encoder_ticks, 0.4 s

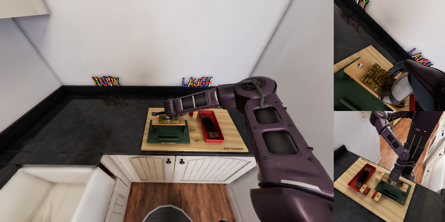R joints 99 24 -121 99 -128 60 -81, 562 -50 140, 1 0 -100, 100 -9 1, 44, tips 12 11 105, 19 67 105, 5 68 105, -8 36 47, -17 32 46. Torso joints 807. Camera 133 -8 622, 71 -5 -70, -7 -100 0
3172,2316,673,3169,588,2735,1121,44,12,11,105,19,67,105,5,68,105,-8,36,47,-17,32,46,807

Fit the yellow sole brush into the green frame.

3076,2287,643,3103,497,2694,1172,29,16,46,94,19,47,101,4,49,100,-8,36,46,-16,32,46,805
